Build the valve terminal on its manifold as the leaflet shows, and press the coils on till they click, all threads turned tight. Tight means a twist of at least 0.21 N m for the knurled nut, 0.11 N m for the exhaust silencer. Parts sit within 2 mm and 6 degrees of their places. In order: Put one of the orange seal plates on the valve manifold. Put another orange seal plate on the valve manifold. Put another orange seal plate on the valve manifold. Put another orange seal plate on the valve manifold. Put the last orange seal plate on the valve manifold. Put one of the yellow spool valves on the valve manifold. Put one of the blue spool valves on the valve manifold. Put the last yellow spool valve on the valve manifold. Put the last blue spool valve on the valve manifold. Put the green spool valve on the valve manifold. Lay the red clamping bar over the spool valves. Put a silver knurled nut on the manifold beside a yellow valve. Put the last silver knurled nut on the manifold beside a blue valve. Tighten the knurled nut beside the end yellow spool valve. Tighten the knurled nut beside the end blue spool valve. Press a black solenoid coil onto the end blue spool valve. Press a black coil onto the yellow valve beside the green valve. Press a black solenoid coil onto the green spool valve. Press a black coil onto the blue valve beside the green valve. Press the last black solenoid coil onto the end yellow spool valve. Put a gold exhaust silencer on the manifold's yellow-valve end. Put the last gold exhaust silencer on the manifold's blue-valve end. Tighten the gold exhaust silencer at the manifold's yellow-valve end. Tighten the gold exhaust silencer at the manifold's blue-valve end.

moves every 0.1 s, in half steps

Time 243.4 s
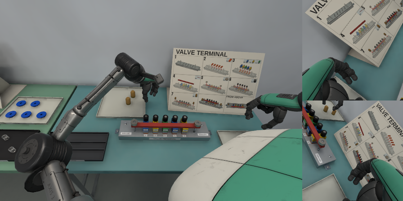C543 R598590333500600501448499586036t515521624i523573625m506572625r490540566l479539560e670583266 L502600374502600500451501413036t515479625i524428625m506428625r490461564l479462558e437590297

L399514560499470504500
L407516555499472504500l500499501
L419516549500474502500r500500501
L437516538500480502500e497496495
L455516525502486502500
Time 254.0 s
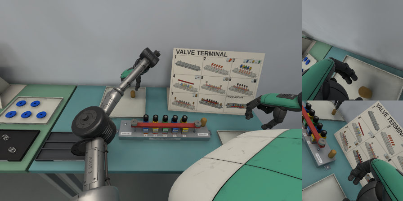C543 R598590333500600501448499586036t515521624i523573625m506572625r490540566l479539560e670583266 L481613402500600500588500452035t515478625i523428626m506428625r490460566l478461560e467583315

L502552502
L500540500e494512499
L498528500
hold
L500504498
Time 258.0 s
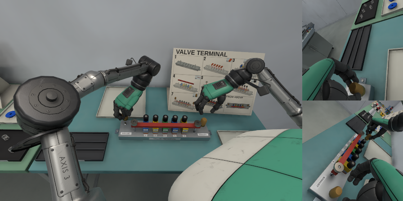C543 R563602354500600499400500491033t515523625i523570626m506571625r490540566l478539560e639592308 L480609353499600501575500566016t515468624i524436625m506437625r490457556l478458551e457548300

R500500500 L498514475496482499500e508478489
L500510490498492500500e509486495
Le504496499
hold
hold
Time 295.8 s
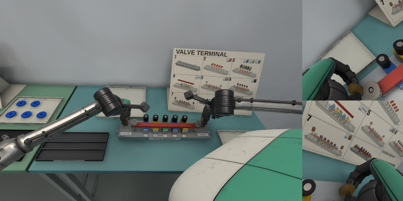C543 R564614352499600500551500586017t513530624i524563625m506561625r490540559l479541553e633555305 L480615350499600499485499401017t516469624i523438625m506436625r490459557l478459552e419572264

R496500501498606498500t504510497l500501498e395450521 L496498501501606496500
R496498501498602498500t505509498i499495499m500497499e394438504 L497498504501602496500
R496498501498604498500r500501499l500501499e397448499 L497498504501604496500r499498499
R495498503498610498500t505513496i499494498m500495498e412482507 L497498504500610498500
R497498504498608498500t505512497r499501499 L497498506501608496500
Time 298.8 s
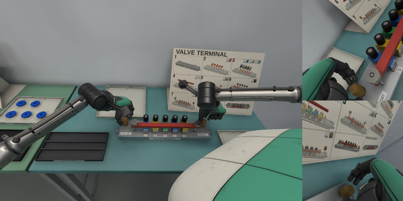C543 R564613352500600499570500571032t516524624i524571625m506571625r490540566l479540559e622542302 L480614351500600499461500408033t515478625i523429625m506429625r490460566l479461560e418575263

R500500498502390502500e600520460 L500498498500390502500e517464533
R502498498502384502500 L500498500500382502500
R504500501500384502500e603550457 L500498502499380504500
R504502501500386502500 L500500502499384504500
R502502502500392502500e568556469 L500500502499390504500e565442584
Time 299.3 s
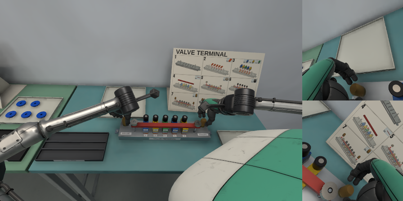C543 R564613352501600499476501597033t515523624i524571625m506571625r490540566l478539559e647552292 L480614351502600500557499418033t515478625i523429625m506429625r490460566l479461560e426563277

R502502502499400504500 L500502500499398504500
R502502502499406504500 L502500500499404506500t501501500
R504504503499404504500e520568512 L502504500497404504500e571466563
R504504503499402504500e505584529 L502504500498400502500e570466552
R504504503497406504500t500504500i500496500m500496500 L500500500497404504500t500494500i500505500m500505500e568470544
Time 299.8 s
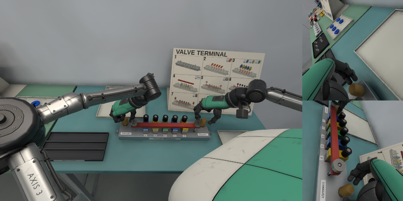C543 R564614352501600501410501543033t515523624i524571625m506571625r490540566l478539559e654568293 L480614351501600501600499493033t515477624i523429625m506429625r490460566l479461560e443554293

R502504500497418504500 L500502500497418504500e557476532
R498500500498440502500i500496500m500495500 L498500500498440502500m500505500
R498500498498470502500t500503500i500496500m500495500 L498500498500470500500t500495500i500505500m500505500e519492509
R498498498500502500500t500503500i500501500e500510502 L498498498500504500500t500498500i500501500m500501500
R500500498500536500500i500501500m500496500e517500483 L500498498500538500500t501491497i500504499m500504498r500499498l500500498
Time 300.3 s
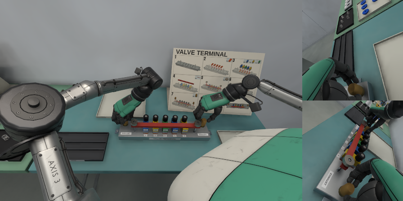C543 R564614352500600500400500503022t515528624i524566625m506564625r490540566l478539559e650574298 L480615351500600500594500534021t515471625i524436625m506435626r490460566l479461560e451550298

R502502498498564500500t500503500 L500500498500564498500t502484495i499506498m499507497r500500497l501500497
R500500498498584500500i499497500 L500500498500582498500t501481493i499508497m499508496
R498498498500594498500t501509498i499493499m500495498r500501498l501500498 L498498498500592498500t500482494i499509497m500509497r500500497l501499497
R498498498500598498500t502516495i499490498m500492497r500500497e505462481 L498498498500596500500r500500497
R498498498500598498500t503517494i499491497m500492496l501501497 L498498498500598500500l501500498e431530442
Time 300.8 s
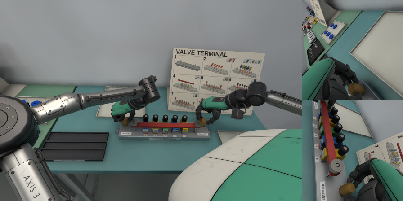C543 R564615352501600499427501568017t514531624i524565625m506562625r490540564l479539558e655569292 L480615351501600500593499464017t517469624i524438624m506437625r490460562l479460556e439551288

R496498497500602498500t503518494i499490497m500491496r500500497 L498498498500602498500t499482494i499507498r500500497l500500498e423560438
R496498499502608498500t503518494r500500497l501501498 L498498500500608498500
R496498499502614498500l500500498 L498498500500614498500r500499497l500500498
R496496499500618498500t505519494m499492497r500500497l500500498e414456554 L498498500500616498500
R496496501500616498500t505518494l500500498 L498498500501614496500r500499498l500499498
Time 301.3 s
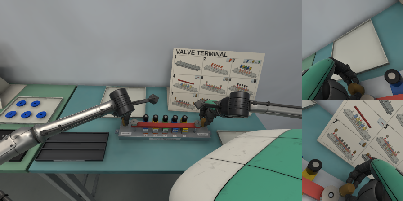C543 R564615352499600499504501600016t513531624i524564625m507561625r490540561l479540555e642558299 L480615351499600499533499406017t517469624i524438625m507437625r490460559l479460553e422567270

R495496503501610496500e400468550 L498498500501610496500
R495496503501606496500t506517495i498493498m500493498r500501497l500501498e400474542 L498498500501606496500
R495498503500602498500t506516495m500494498e396460525 L500498502501604496500t495483494r500499499l500499499
R495498503500602498500t507516495l500501498e395444507 L500498502501602496500
R497496504498606498500t507515496r500501499l500501499e397448499 L500496502501604496500t491484494i498509497r500499499
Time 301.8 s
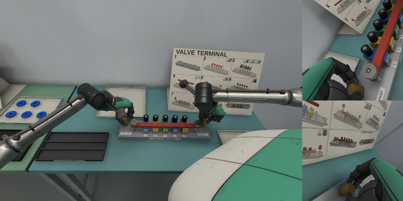C543 R564615351500600500584500554016t512531624i523564625m506561625r490541557l478541552e618548307 L480615351499600499442499419015t521468624i524438625m506437625r490458557l478459551e418575264

R497496506498612498500t507514496i499494499m500494498e408474503 L498496502501610496500
R497496506500608498500m500495498r500502499 L497496506501608496500t487486495i499506498r499499499
R499496506500592498500t509513496 L499496506500594498500
R500498502498566500500t509512497i499495499 L497496508500566498500t485489496
R500498502498534500500t510511498 L497496508500534498500t484491496i500503499
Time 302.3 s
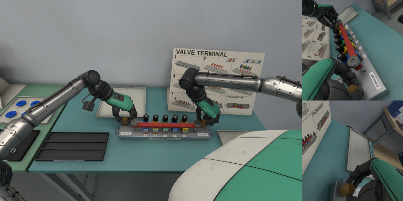C543 R563615352500600500594500466017t511531624i524564626m506562626r490543556l478542551e603548310 L480615350500600500400500497008t525463623i523441624m506437625r489457556l478458551e424572277

R499498504500512500500t510510498 L498496510500512500500t492492497i499502500m500506498
Rt509509498i499495498m500495498 Lt491494498i499501500m500505498
Rt507507498i499496498m500496498 Lt491495498m500504498
Rt503504499i499498499m500498499 Lt493496499i500501500
Rt500501500i500499500m500499500 Lt492502500i500497500m500500499r500501502l501501502
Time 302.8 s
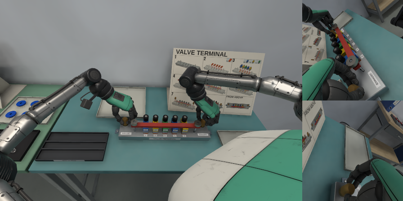C543 R563614352500600500592500461018t515531624i524565625m506563626r490543556l478542551e603549311 L480615350501600500400501502009t527463623i523441624m506437625r489457556l478458551e424572278

Rt499500500i500501501m500501500 Lt491509501i501493501m500496500r501502506l501502505
Rt499499500i500501500m500501500 L497496508t491513502i501491501m500494501r501502509
Rt500498500i500502500m500502500 Lt490513502m500494501l500501504
Rt500497500i500503500m500502500 Lt490508501m500497501
Rt501495500i500504500m500505499r500499502l500499502 Lt495502500i500499500m500499500r500500502l500500502
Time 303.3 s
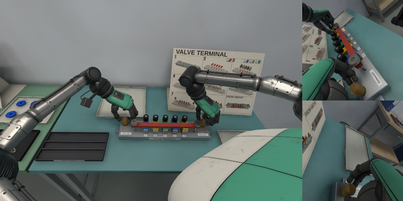C543 R564614352500600500592500461024t514527624i524568626m506566626r490543556l478542551e603549311 L479615351501600500400501502031t515477625i524431625m506431625r490460565l478461557e425571279

Rt501497500i500502500m500505499r500499504l501498503 Lt498499500
Rr500497505l501497504 Ll500500502
Rm500501500r500499506l501499505
Rm500499500
Rr500500504l500500503 Ll501500501
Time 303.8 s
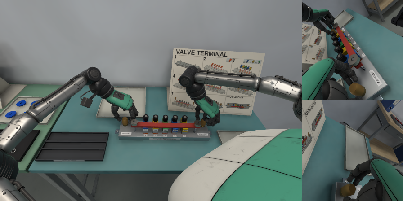C543 R564614352500600500592500461029t514525624i524569626m506570625r490541563l479539557e603549311 L479615351500600500400500502029t515476625i524431625m506431625r490460566l478461559e425571279

R500498500500484500500e499490494 L500500500500486500500
R500498500500446500500r500500502l500500502 L500500500500450502500
R502498498500410500500t501505500i500494500m501496500 L500500498500418502500t500495500i500504500m500504500
R501498496502396502500m501495500e549470476 L501498496502404500500t500494500m500505500
R500498498502410502500t500505500i500493500 L500496498502416500500i500505500m500505500
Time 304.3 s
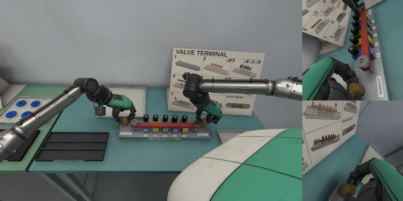C543 R563614352500600500597500522021t515529624i524564626m507566625r490541566l478539559e609544307 L479615351500600500415500448022t515472625i524434625m506435625r491460566l479461559e420574269

R500498498502448500500t500504500m500495500 L502496500502452500500t500495500i500505500m500505500
R500500500t501509497i499494498m499496498r500500499l500500499 Lt501495499i499501500m500501500
R500500502t502521493i498489496m499491496r500500497l500500497 Lt503483494i499506498m500506497r500500498l500500498
R500500502500518500500t502526490i498487495m499490495l501500497 L500500500500516500500t504472489i498510496m499510495r500500497
R500500500500556500500t502520493i498490496m500492496r500500497 L500500500500550498500t503475490l500500497
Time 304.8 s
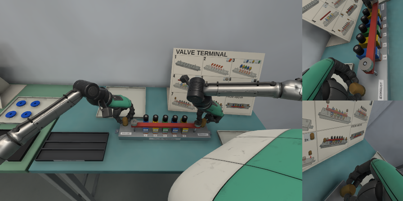C543 R563614352500600500595500532017t515531624i524562625m506564625r490541563l478539557e612543306 L479615351500600500420500440017t515469624i524437625m506438625r491460564l479461558e419575266

R502498500498590500500t502520493i498489496m500491496r500500497l501501498e450518520 L502498500500582498500t502475491i498512496m499511496r500500497
R502498500498604500500t504520493l501501498 L504498501500596498500t501474490i498514495r499500497l501500498e531482568
R500498498498590498500t508522493m499488496r500500497l500500498 L504498499500586498500t498474490i498515495l501499498
R501496496500552500500t511522493r500500497l500500498 L505496497500550498500t494475490m501507497r500500497l501499498
R499496494500518500500t514521493m499487495l500500498 L503496496500520500500t489477491m501504497l500500498
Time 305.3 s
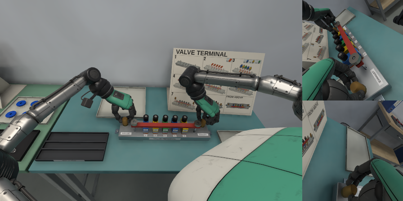C543 R564615353501600500593499462015t506533623i524559624m506566625r490541560l479540554e603548310 L479615352501600500400501500014t525468624i523435625m505443624r490460561l479460555e424572278

R499496494t516519494i498493498r500501497l500501498 L503496494t487478492i499513496m501502499r500499497l500500498
Rt516517495m500488496l500501498 Lt485480493i500511497m501501499l500500498
Rt509511498i498495499m500493498r500500499l500500499 Lt492488496i500507498r500500499
Rt500502500i500498500m500499500r500499501l500499501 Lt498498500i500501500m500501500r500501501l500500501
Rt498500500i500500499m499501500 Lt500501500i499500500m500499500
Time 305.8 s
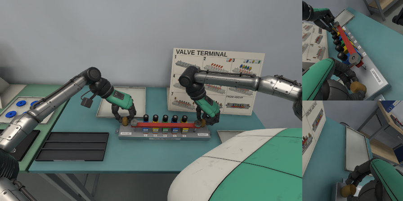C543 R564614353501600500592499461017t507531624i525561626m507566626r491540558l478540552e602548310 L479615352500600501400500501015t525469624i523434626m505443624r490460559l479460553e424572279

Rt499499499i500500499m499502499 Lt500501500i499499500m500498500
Rt500499499i499501499m500502499 Lt500501500i500498500m500497500
Rt500498500i499502500m500503500 Lt500502500i500497500m500497500
Rt503494500i499506500m500503500r500500502l500500502 Lt500503500i500497500m500496500
Rt505495501i499506500m500501500r500500504l500500503 Lt500503499i500499500
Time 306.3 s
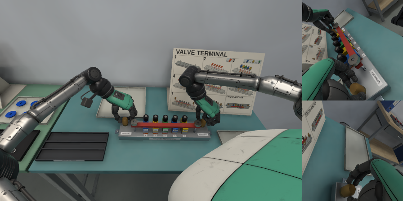C543 R564614352500600500592500461025t508527623i524566625m506569625r491540559l478540554e602548310 L479615351500600500400500502023t525473624i523431626m505437624r490460559l478460554e425572279

Rt506496501i499506500r500499504l500500503 Li500501500
Rt505499501i500502500r500500502l500500503 Lt496501500i500501500m501496501r500500502l500500502
Rr500500502 Lt493501501i501500500m501496501l500500503
Rt502500500r500500502 Lt492501501m501496501r500499504l500500503
R500500500500486500500l500500502 L500500500500484500500r500499504
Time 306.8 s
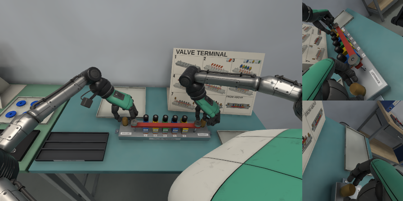C543 R564614352500600500592499462029t514525624i524569625m506569625r491540564l478540558e602548310 L479615351500600500400500501028t518475625i524431626m506432625r490460562l478460557e425572279

R500500500500450502500r500500502 L498500500500450500500t497500500l500500502
R500500498500418502500t501505500i500497500m500496500r499501502l501499502e527474482 L498500498500418502500t498495500i500505500m500504500r500500503l501501503e474508439
R501498496502406500500i500496500 L499498496500404502500t499494500i500506500m500505500
R501496496502418500500m500496500 L501496496502416500500i500506500m500505500
R500498500502454500500t500504500i500496500m500496500 L502498498502452498500t500497499i500502499m500501499
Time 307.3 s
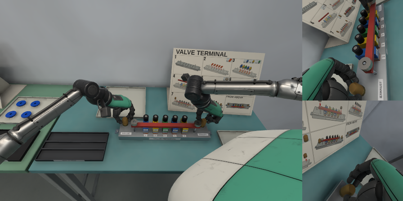C543 R564614352500600500597500523022t515529624i524566625m506566625r490540566l479539560e610543306 L479615351500600500418500442020t515471625i524435626m506436625r490460566l479461560e419574266

R500500502500484500500t500499500i500496500m500496500 Lt502485495i499508497m500506497r500500498l500500498
Rm500499500 L500500502t503474490i498512496m500511495r500500497
R500500500500516500500t501510497i499498499m500496498r500500499l500500499 L500498502500516500500t504471488i498513496m500512495l501500497
R500500500500552500500t502522493i498492497m500490496r500500497l500500497e470508511 L502498500500552500500t504471488r500500497l501500497
R500502500500582500500t503529489i498489496m500487494l501500497 L502498502500582500500i497514495m499511495r500500497
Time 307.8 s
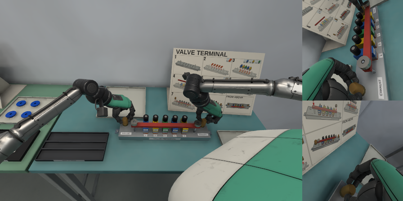C543 R564614352500600500599500515018t515530624i524563625m506564625r490540565l479539559e609544307 L479615351500600500414500449016t517469624i524437625m506438624r491460563l479461557e419574267

R500500500500596500500t503522492i498491497m499489495r500500497 L502498500500596498500t500473489l500500498
R502500498498582500500t506522492i498491497m499486494r500500497l501501497 L504496499500584498500t496475490m500508496r499500497l500500498e528486564
R501498496498546500500t510524491i498491497m499484493 L505496497498550500500t493477491i499515495m500506497l500500498
R499498494500516500500t514525490m499482492r500500497 Lt489478492m501503498r500500497l500499498
Rt516525491r500501497l500500498 L501496494500504500500t486479493i499514496m501502500l500499498
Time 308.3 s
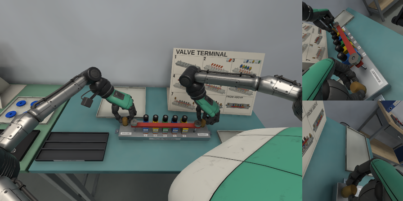C543 R564615353501600500592500461014t506533623i524559624m507566625r490540560l479540555e603548311 L479615352500600500400500501014t526468623i523436625m505442623r490460558l479460553e425572279

Rt517524492i498494498m498483493l500500498 Lt485480493i499513496m501501500r500499498
Rt518522492m498484493r500501497l500500498 Lt484482493l500499499
Rt511514497i499496499m499490497r500500499 Lt491489497i500508498m501500500
Rt501502500i500499500m500498500r500500501l500500501 Lt499498500i500502500m500500499r500501501l500500501
Rt498499499i500499499m501501500 Lt501501500i499499500m500499500
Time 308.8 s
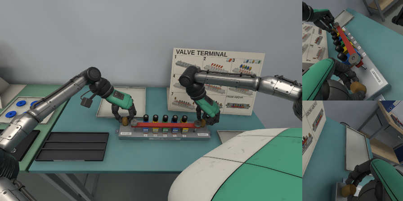C543 R564614353500600500592500461016t508532623i525561625m507565626r490541558l479540553e603548310 L479615352501600501400501502015t525469624i524435626m505442624r490459557l478459552e425572279

R500498498t498499499i499500499m501502499 Lt501501500i499499500m500498500
Rt499498499i499501499m500503499 Lt500501499i499498500m500498500
Rt500498500i499502500m500503500 Lt500501500i500497500m500498500
Rt500497500i500503500m500504500 Lt497504499i500496499m500494500r500500502l500500501
Rm500501500 Lt493504500i501498499m501492501r500500503l500500502
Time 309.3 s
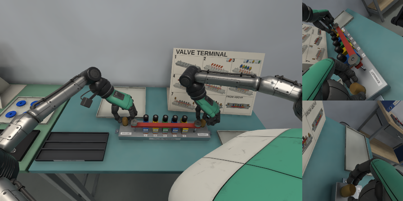C543 R564614353500600500592500461023t506529623i524564624m507570625r490541559l478540554e603548310 L479615351501600500400501502022t525472624i523432626m505438624r490460559l478460553e425572279

Ri500502500 Lt492503500m501492501r500501504
Lt493502500m501496501r500500502l501502503
Rt501498500m500499500r500499501l501500501 Lr500500502l501502503
Rt505498501i500501500r500500502l500500502 Lr500500502l501501503
R500500498500486500500t507498502i499502501r500500504l500500503 L500500500500484500500r500500502
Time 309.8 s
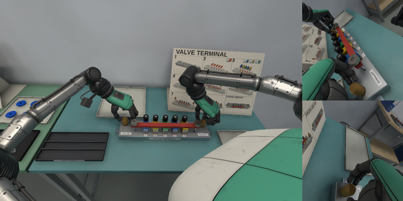C543 R564614352500600500592500462027t508526623i524566624m507569625r490540561l478540555e603548310 L479615351500600500400500501029t516475624i524431625m506431625r490461563l479461558e425572279

R500500498500448500500t507499501m499500500l500500503e512482488 L500500500500446502500r500500502l500500502
R500500498500414500500t505503501i499499501m499496500r500500505l501499504 L498498498500414502500t499497500i500503500m500504500r500499502l500500502
R500498498502400500500t503505500i500497500e543470475 L499496496502400500500i500504500e471512430
R500496498502414500500i500496500m500496500 L501496496502412500500m500504500
R500496498500452500500t501504500i500496500m500496500 L502498498502450500500t500497500i500504500m500504500
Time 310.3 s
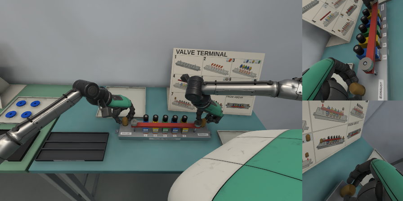C543 R564614352500600500595499530021t515529624i524564625m506565625r490541566l479539560e610543306 L479615351500600500423500436023t515473624i524434625m506435625r490460566l479461560e419574266

R500500500500484500500t500499500i500496500m500496500 L502500500i500504500m500504500
Rt500508498i499497499m500497499r500500499l500500499 Li500504500
R500500500500516500500t502521493i499492497m500492496r500500497l500500498 L500500502500516500500t500498500i499500500m500501500
R500500500500554500500t504532487i498487495m499487494l501500497 L500500500500552500500t501484496i498506498m500506497r500500498l500499498
R500500502500586500500m499487494r500500497e454520521 L500500500498586498500t502473490i498512496m499511495r500500497l501500497
